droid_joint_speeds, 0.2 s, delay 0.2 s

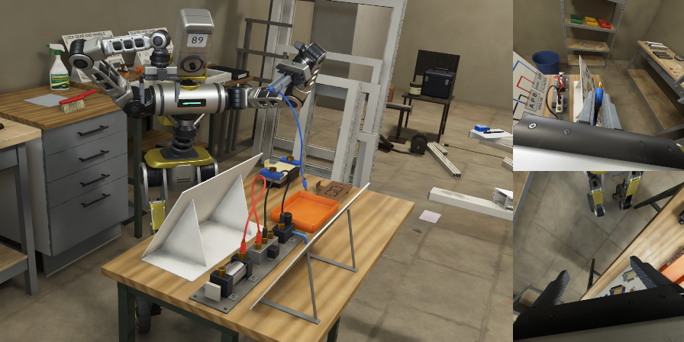R joints 153 44 -108 109 -40 102 -116, 294 -172 371, 0 0 -100, 2 100 0, 110. L joints 103 30 -48 54 -69 86 -34, 574 137 474, 30 -83 -47, -94 -34 0, 13. Torso joints 410. Base. Camera 2141 -603 865, -85 38 -37, 38 92 7

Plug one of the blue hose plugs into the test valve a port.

[0.00, 0.01, -0.01, 0.00, -0.01, 0.01, 0.01, 0.00, -0.06, 0.23, 0.04, 0.30, 0.03, 0.01, 0.16, 1.00, 0.000, 0.037, 0.000, -0.10]
